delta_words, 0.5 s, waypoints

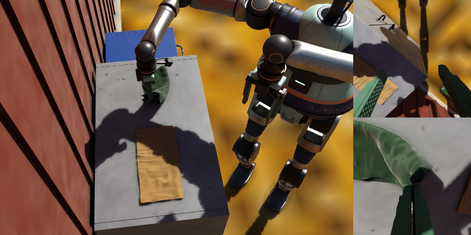R -109 1102 883, 0 100 1, 20 1 -98, 2. L 235 834 618, 0 100 0, 82 0 -58, 80. Camera 1178, 0 82 57, 100 0 0

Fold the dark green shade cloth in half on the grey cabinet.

R right 3 down 36 near 32 tipaway 0 close 2 L right 0
